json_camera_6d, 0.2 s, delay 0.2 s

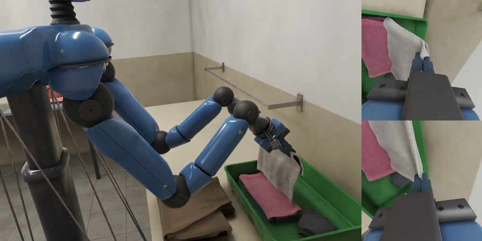R 362 103 882, 74 57 37, 65 -75 -14, 5. L 323 37 1056, 74 56 37, 64 -75 -14, 7. Base. Camera 702, -7 -93 -36
{"right": {"position": [0.362, 0.103, 0.882], "rotation": [-0.201, -0.341, 0.918, 0.646, -0.751, -0.137], "gripper": 0.005}, "left": {"position": [0.323, 0.037, 1.056], "rotation": [-0.200, -0.341, 0.918, 0.642, -0.754, -0.140], "gripper": 0.007}, "base": [0.000, 0.000, 0.000]}

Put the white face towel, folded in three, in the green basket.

{"right": {"position": [0.352, 0.136, 0.891], "rotation": [-0.201, -0.340, 0.919, 0.698, -0.708, -0.109], "gripper": 0.004}, "left": {"position": [0.313, 0.070, 1.066], "rotation": [-0.200, -0.344, 0.918, 0.700, -0.705, -0.112], "gripper": 0.006}, "base": [0.000, 0.000, 0.000]}
